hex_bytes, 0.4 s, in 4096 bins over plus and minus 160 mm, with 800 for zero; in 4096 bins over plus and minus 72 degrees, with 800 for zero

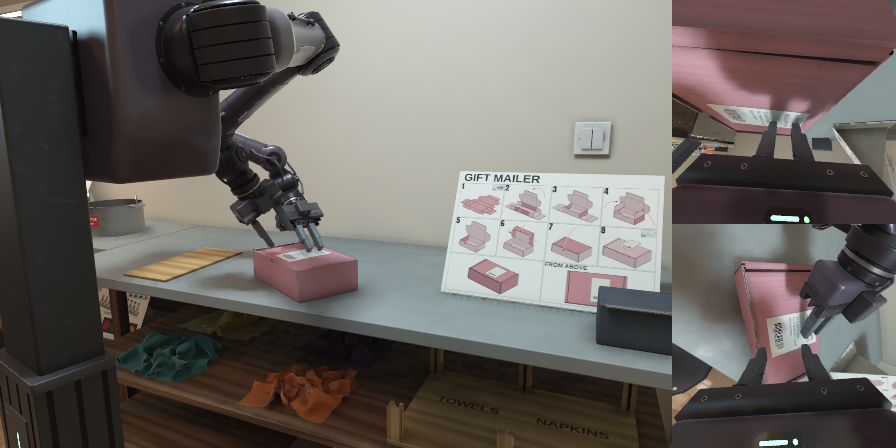R -139 244 1150, 45 85 28, 72 -53 45, 49. L -60 287 1205, 40 66 -64, 85 -1 53, 20. Base. Camera 378, 0 19 98, 100 2 0

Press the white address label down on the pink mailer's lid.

4047926D38A184982432E74D7C3768800800800D12800800800
